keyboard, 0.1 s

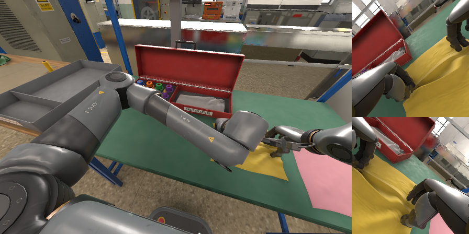R 365 402 233, -1 100 0, 17 0 99, 38, tips 17 16 124, 26 70 125, 6 69 125, -13 41 67. L 190 403 267, 1 100 0, -15 0 -99, 0, tips 17 -50 119, 24 -55 124, 6 -49 121, -14 -43 57. Base. Head 14 46. Camera 419, 0 72 70, 100 0 0

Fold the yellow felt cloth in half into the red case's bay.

R> x6 middle 0 -2 0
